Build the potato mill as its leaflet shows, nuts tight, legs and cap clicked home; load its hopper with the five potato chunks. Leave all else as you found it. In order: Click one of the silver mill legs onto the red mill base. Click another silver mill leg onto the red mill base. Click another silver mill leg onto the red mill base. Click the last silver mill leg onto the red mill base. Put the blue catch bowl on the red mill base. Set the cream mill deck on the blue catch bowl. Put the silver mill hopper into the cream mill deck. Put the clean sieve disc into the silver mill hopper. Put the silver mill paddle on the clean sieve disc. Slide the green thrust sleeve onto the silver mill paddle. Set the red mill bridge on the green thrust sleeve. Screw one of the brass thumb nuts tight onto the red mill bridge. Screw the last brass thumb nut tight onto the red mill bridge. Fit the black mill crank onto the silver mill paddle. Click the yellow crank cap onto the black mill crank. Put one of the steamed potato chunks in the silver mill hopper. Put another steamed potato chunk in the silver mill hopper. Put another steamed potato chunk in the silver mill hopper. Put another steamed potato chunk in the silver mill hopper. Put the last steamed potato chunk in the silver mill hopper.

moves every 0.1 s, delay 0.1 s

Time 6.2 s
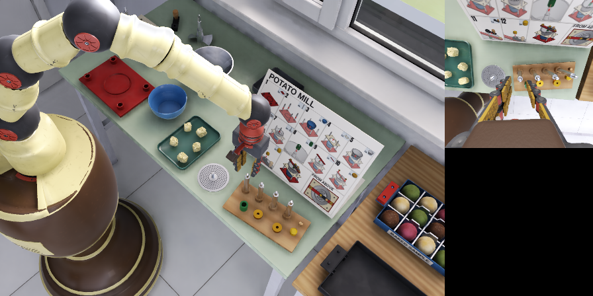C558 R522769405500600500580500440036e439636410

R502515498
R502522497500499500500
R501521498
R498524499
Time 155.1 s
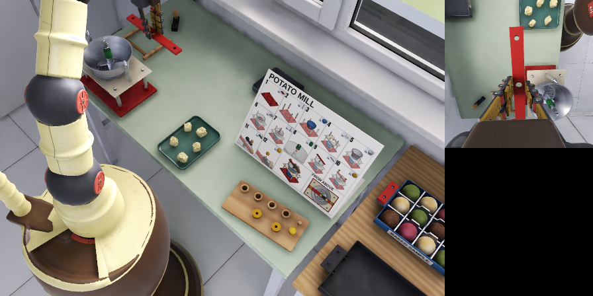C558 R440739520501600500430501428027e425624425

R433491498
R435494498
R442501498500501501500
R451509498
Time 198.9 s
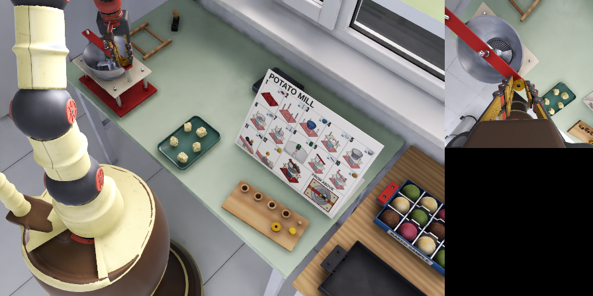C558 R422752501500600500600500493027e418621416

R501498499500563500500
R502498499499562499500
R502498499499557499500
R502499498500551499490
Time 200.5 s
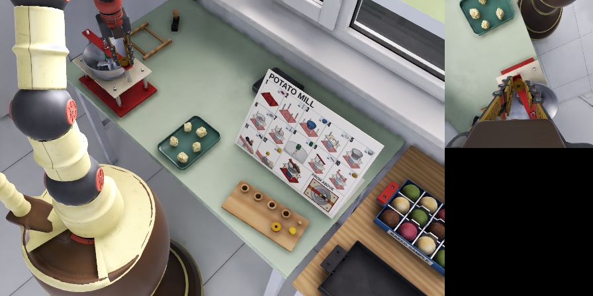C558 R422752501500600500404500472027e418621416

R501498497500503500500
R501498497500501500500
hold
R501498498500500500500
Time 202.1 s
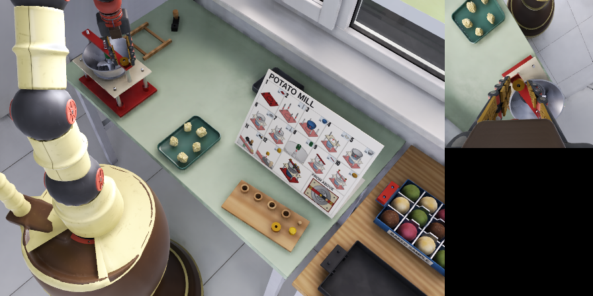C558 R422752501500600500403500476040e418621416

R501488498
R502479496500500500504
R507476492500498500500
R514483484499495500500
R525493475499491500500
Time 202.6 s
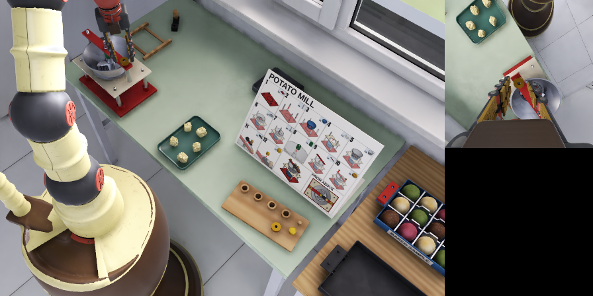C558 R423746499500600500403500475040e419618411

R534503466500488500500
R541511457500486500500
R545515452500484500500
R546516451500483499500
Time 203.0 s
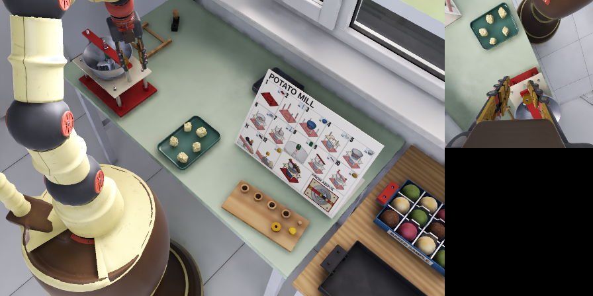C558 R437748485499600500409499459044e423616401

R546517451500483499500
R547517452500483499500
R547517452500483499500
R547517452499483499500
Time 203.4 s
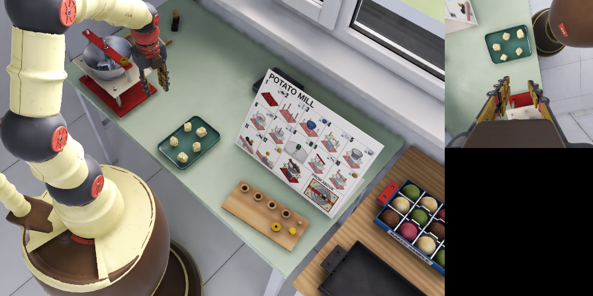C558 R456755466499600501421500438044e428615393

R547517451499483499500
R547517451499483499500
R547517451500484499500
R547517451500484499500
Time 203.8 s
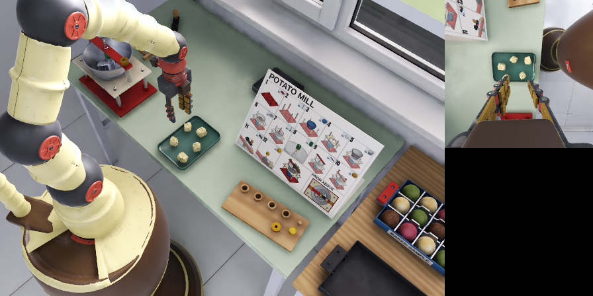C558 R474763446499600500438500421044e435616389

R547517451500483499500
R547517452499483498500
R546517452499483498500
R547517452499483498500
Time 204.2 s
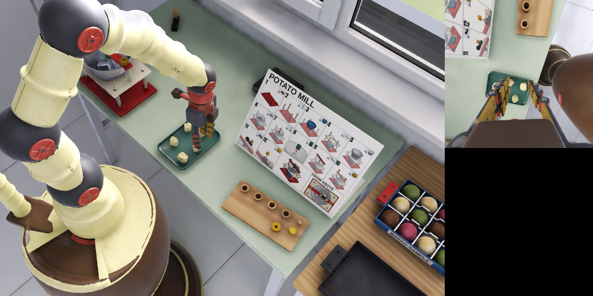C558 R493770427499600501458500409044e445619387

R547517452499483498500
R547518452499483498500
R547517452499483499500
R547517452499483499500
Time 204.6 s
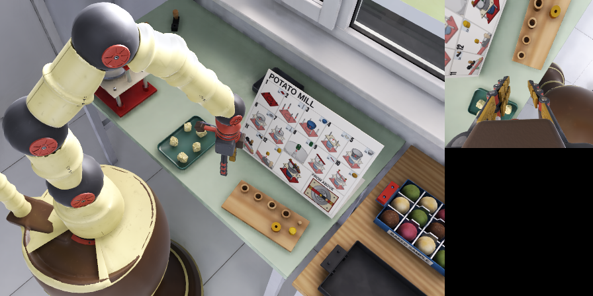C558 R511778407499600501480501402044e459624383

R547517452499483498500
R546517452499483498500
R545516453499483498500
R543515456499485498500
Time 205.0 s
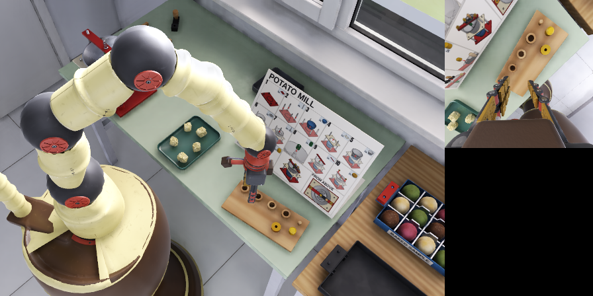C558 R530785388499600501504501400044e473631375

R539514461499486499500
R529510470499489499500
R520506479499493499500
R510502489499497498500
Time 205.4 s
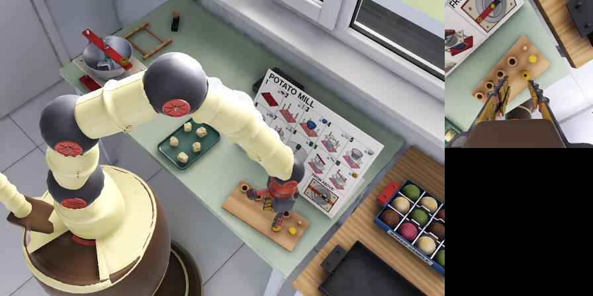C558 R543791373499600501522501402044e483637369

hold
hold
hold
R499499500500500500500
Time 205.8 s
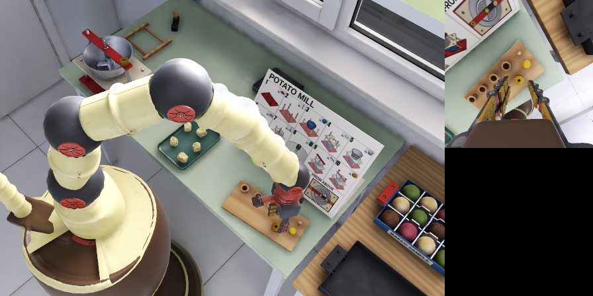C558 R545791372500600500523500403044e483638369

R499500500
R499509500
R499519499
R498525499
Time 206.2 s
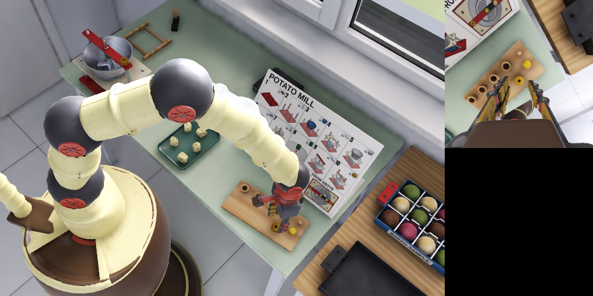C558 R545794372500600500523500403044e486640369

R499523499
R499513500
R498504500
hold
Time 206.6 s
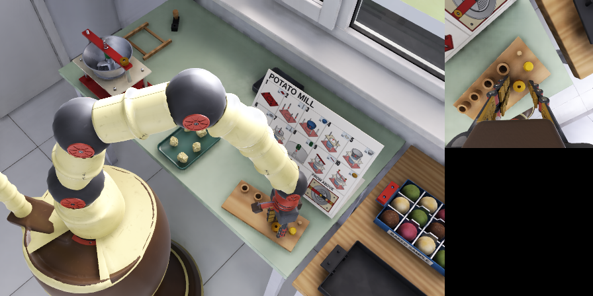C558 R545802372500600500523500403044e489645369

R498498499500500500476
hold
hold
hold
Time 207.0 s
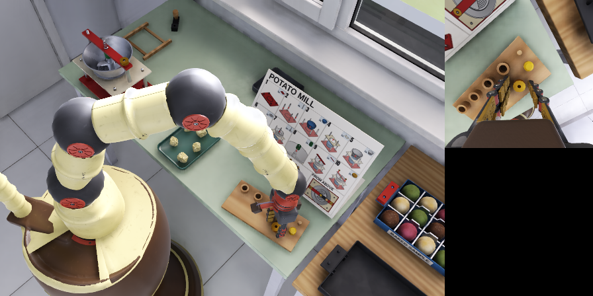C558 R545802372500600500523500403044e489645369

hold
hold
hold
hold
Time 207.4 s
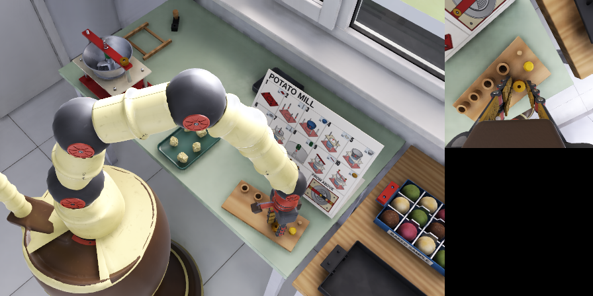C558 R545802372500600500523500403027e489645369

hold
hold
hold
R499498500500500500490
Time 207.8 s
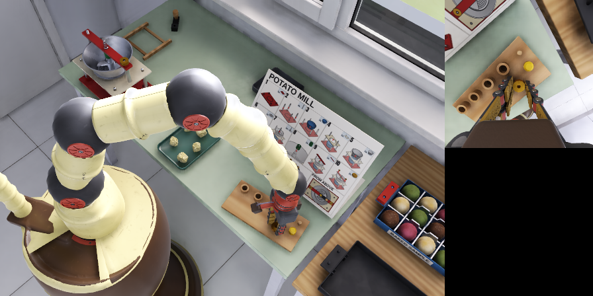C558 R545802372499600500523500403027e489645369

hold
hold
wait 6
R498498500
R497498500
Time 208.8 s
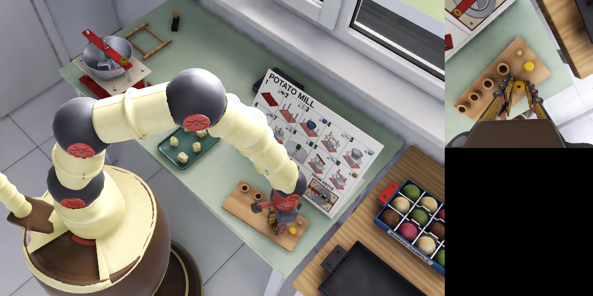C558 R545802372499600500523500403027e489645369

hold
hold
hold
R499488500
R498478501501499499500
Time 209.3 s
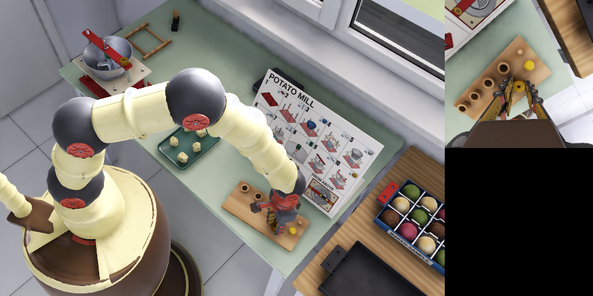C558 R545802372499600500523500403027e488644369

R495469505501496499500
R487468510500491500500
R477472522500482500500
R466477534500475501500
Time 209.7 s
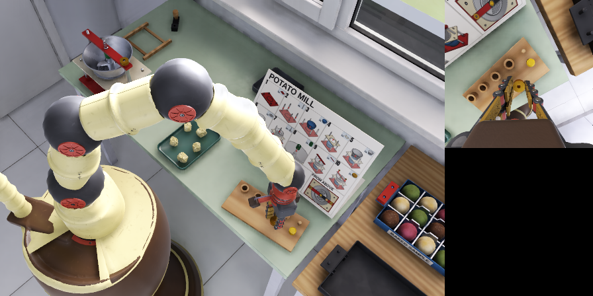C558 R542790375501600500531500405027e479635371

R458480542500469501500
R454479545500465501500
R452478546501464501500
R451478547501463501500
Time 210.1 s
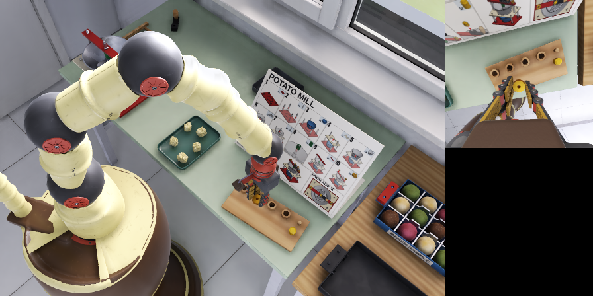C558 R525783392500600499569499428027e465627379

R452478547501463501500
R452478547501463501500
R453478547502464501500
R452478547502464501500
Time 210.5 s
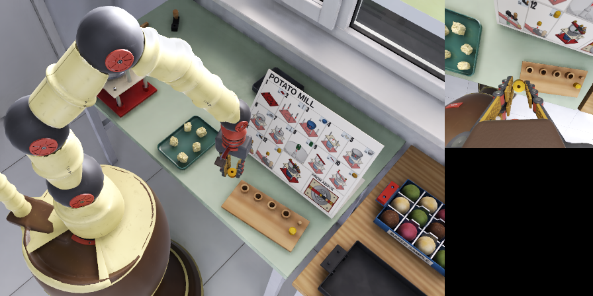C558 R507774412501600499596499470027e449620384

R452479547501464502500
R452479547501463502500
R452478548501463502500
R452478548501463501500
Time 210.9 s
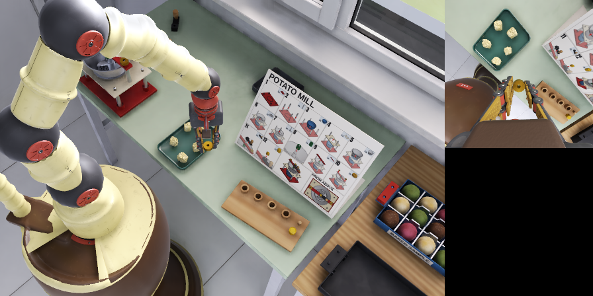C558 R488766431501600499598499520027e437616387

R452478547501464501500
R453478548501464502500
R453478548501464502500
R452479548501463502500
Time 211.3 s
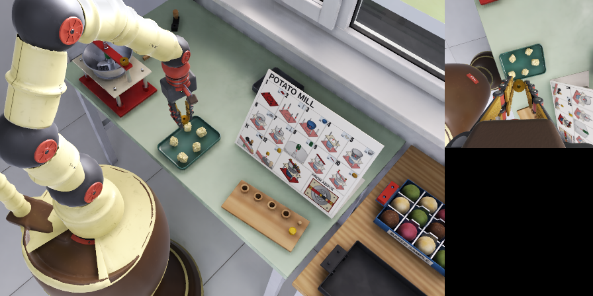C558 R469758450501600499576500565027e429614389

R453478548501463502500
R453478547501463502500
R453478548501464502500
R453479548501464502500
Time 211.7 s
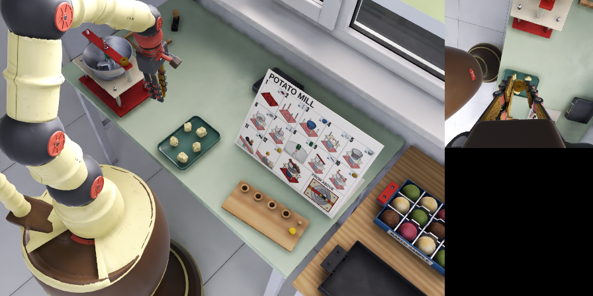C558 R450750470501600500534500594027e424614394

R453480548501463502500
R453481548501463502500
R452484549501462501500
R452486549501462501500
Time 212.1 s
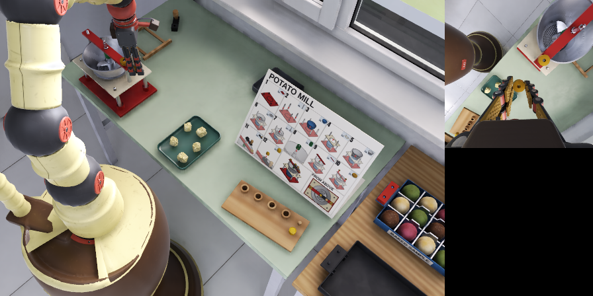C558 R431742490501600500484501599027e420616404

R451488549501462501500
R451489550501463502500
R451492550501462502500
R452495549501462501500
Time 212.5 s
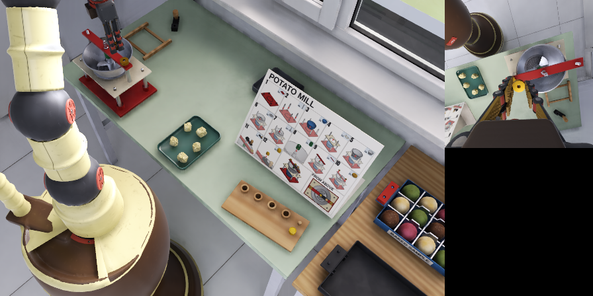C558 R412738510501600499437501578027e413621419

R454498547501464501500
R457502544501467501500
R462511539501470501500
R467519533501474501500
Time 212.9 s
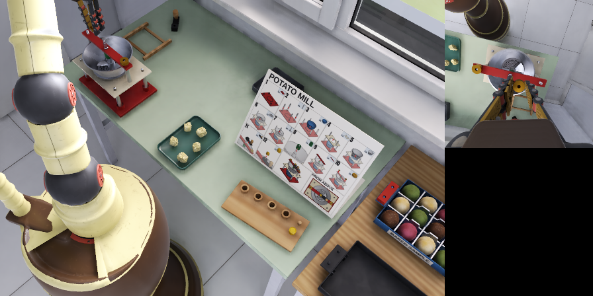C558 R394738529501600499408501539027e406631434

R475521525501480501500
R483515517501487501500
R492507508502493501500
R498501502
